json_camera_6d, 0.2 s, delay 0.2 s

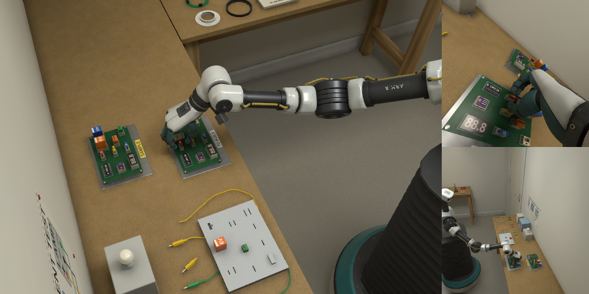R -116 -15 1393, -6 61 79, -94 23 -24, 25, tips 15 27 124, 24 67 125, 6 67 125, -10 41 64, -22 39 58. Base. Camera 1140, -1 -60 -80
{"arm": {"position": [-0.116, -0.015, 1.393], "rotation": [0.330, 0.757, -0.564, -0.942, 0.228, -0.245], "gripper": 0.025, "thumb": [0.015, 0.027, 0.124], "index": [0.024, 0.067, 0.125], "middle": [0.006, 0.067, 0.125], "ring": [-0.010, 0.041, 0.064], "little": [-0.022, 0.039, 0.058]}, "base": [0.000, 0.000, 0.000]}

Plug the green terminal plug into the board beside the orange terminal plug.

{"arm": {"position": [-0.116, -0.020, 1.386], "rotation": [0.329, 0.757, -0.565, -0.942, 0.228, -0.245], "gripper": 0.025, "thumb": [0.015, 0.026, 0.124], "index": [0.024, 0.067, 0.125], "middle": [0.007, 0.067, 0.125], "ring": [-0.010, 0.041, 0.065], "little": [-0.022, 0.039, 0.060]}, "base": [0.000, 0.000, 0.000]}
